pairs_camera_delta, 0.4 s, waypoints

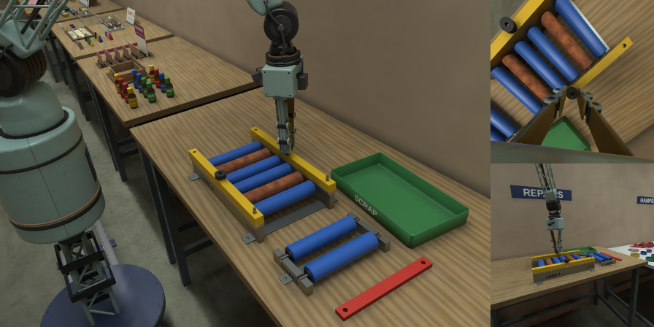R 121 -62 1193, 10 84 53, 35 -53 77, 28. Base. Camera 715, -10 -84 -54

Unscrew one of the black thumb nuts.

position x=+0 y=-1 z=-1 rotation rx=+0.3 ry=+2.2 rz=+1.5 grip=+14 | base forward=+0 left=+0 turn_left=+0.0
